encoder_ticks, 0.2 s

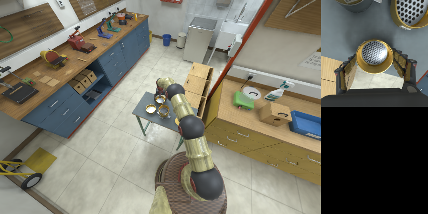R joints -16 69 14 48 0 49 17, 779 221 25, -1 0 -100, 0 100 0, 105. Torso joints 408. Camera 52 198 1025, 53 2 -84, 4 -100 0
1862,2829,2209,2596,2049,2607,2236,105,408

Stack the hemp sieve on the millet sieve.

1862,2812,2211,2607,2049,2610,2236,95,408
